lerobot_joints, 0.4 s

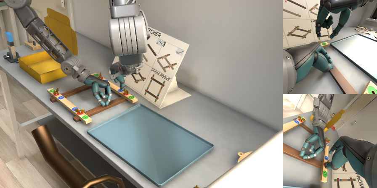R joints -31 51 -45 116 67 -17 -85, 110 -96 906, 19 23 -96, -1 97 23, 22, tips 15 21 124, 15 73 125, 7 44 74, -10 40 66. L joints -45 3 -33 81 -36 7 58, 43 -89 824, -11 -62 -78, -98 18 -1, 0, tips 19 -39 122, 17 -54 122, 7 -43 73, -10 -41 65. Torso joints 688. Base. Camera -464 -1223 1599, 45 74 -51, 85 -52 0
{"right_j1.pos": -31.3, "right_j2.pos": 50.9, "right_j3.pos": -45.1, "right_j4.pos": 115.6, "right_j5.pos": 66.8, "right_j6.pos": -17.4, "right_j7.pos": -85.0, "right_grip.pos": 23, "right_thumb_x.pos": 14.8, "right_thumb_y.pos": 20.9, "right_thumb_z.pos": 124.2, "right_index_x.pos": 15.1, "right_index_y.pos": 72.6, "right_index_z.pos": 125.5, "right_middle_x.pos": 6.7, "right_middle_y.pos": 43.6, "right_middle_z.pos": 74.3, "right_ring_x.pos": -10.0, "right_ring_y.pos": 40.1, "right_ring_z.pos": 66.1, "left_j1.pos": -45.2, "left_j2.pos": 2.6, "left_j3.pos": -33.2, "left_j4.pos": 81.2, "left_j5.pos": -36.1, "left_j6.pos": 7.4, "left_j7.pos": 57.8, "left_grip.pos": 0, "left_thumb_x.pos": 19.0, "left_thumb_y.pos": -39.3, "left_thumb_z.pos": 122.0, "left_index_x.pos": 17.2, "left_index_y.pos": -54.1, "left_index_z.pos": 122.4, "left_middle_x.pos": 6.6, "left_middle_y.pos": -43.5, "left_middle_z.pos": 72.7, "left_ring_x.pos": -9.9, "left_ring_y.pos": -40.7, "left_ring_z.pos": 65.0, "t1.pos": 687.7, "forward.pos": 0.0, "left.pos": 0.0, "turn_left.pos": 0.0}

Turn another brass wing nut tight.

{"right_j1.pos": -11.8, "right_j2.pos": 42.1, "right_j3.pos": -50.2, "right_j4.pos": 110.2, "right_j5.pos": 56.5, "right_j6.pos": -53.0, "right_j7.pos": -79.2, "right_grip.pos": 23, "right_thumb_x.pos": 14.8, "right_thumb_y.pos": 20.3, "right_thumb_z.pos": 124.2, "right_index_x.pos": 14.6, "right_index_y.pos": 72.9, "right_index_z.pos": 125.0, "right_middle_x.pos": 6.6, "right_middle_y.pos": 43.7, "right_middle_z.pos": 74.4, "right_ring_x.pos": -10.0, "right_ring_y.pos": 40.1, "right_ring_z.pos": 66.0, "left_j1.pos": -44.8, "left_j2.pos": 1.7, "left_j3.pos": -32.3, "left_j4.pos": 78.9, "left_j5.pos": -36.4, "left_j6.pos": 7.9, "left_j7.pos": 57.1, "left_grip.pos": 7, "left_thumb_x.pos": 14.7, "left_thumb_y.pos": -31.3, "left_thumb_z.pos": 124.1, "left_index_x.pos": 15.4, "left_index_y.pos": -62.4, "left_index_z.pos": 125.3, "left_middle_x.pos": 6.6, "left_middle_y.pos": -43.5, "left_middle_z.pos": 72.8, "left_ring_x.pos": -9.9, "left_ring_y.pos": -40.7, "left_ring_z.pos": 65.1, "t1.pos": 687.8, "forward.pos": -0.1, "left.pos": 0.0, "turn_left.pos": 0.0}
